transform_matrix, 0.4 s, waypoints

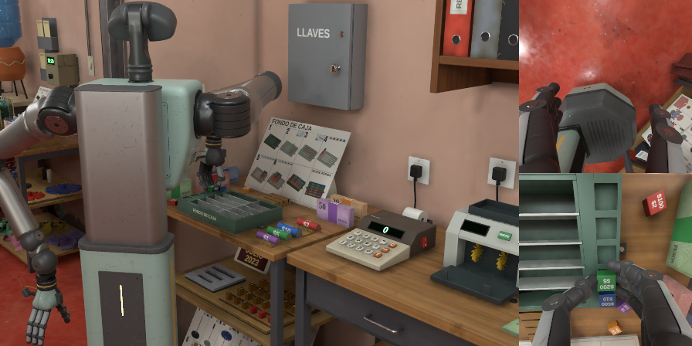R 595 -59 869, -1 6 -100, 59 80 4, 23, tips 0 -19 144, 23 10 144, 0 21 147, -23 19 146. L 134 371 508, 0 0 -100, 97 -25 0, 126, tips 0 76 145, 23 -74 147, 0 -74 147, -23 -74 147. Base. Camera -1549 -560 1518, 95 14 -26, 15 -99 0
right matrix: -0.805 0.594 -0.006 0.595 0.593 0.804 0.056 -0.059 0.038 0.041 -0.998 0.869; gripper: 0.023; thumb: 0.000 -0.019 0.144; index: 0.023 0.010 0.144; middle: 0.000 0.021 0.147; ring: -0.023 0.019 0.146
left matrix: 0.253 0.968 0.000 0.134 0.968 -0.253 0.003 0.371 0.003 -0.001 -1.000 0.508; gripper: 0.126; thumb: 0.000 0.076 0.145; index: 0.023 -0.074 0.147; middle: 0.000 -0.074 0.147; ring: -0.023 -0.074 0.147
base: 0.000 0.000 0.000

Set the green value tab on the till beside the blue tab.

right matrix: -0.802 0.597 -0.007 0.595 0.595 0.801 0.056 -0.059 0.039 0.040 -0.998 0.866; gripper: 0.008; thumb: 0.000 -0.007 0.140; middle: 0.000 0.009 0.143; ring: -0.023 0.010 0.144
